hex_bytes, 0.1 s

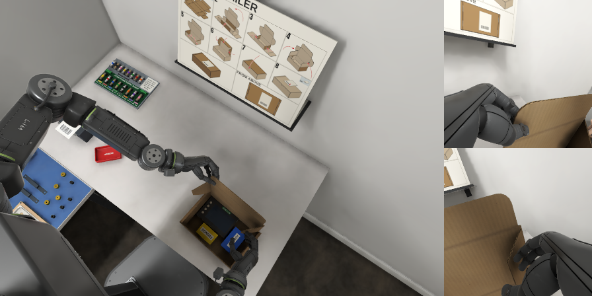R 54 921 72, -26 58 77, 95 0 32, 32, tips 13 18 104, 18 65 104, 3 61 105, -11 61 102, -23 63 92. L -22 857 234, 57 57 -59, -73 3 -68, 0, tips 13 -35 104, 18 -45 105, 3 -44 105, -10 -42 102, -24 -42 92. Base. Camera 1112, 0 93 37, 100 0 0

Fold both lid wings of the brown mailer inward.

7E582C7D58757DC7999A380080080080B7F0807800800800800800800800800800800800800800800800FFF7FB80D8078008008007FD7F4807800800800800800800800800800
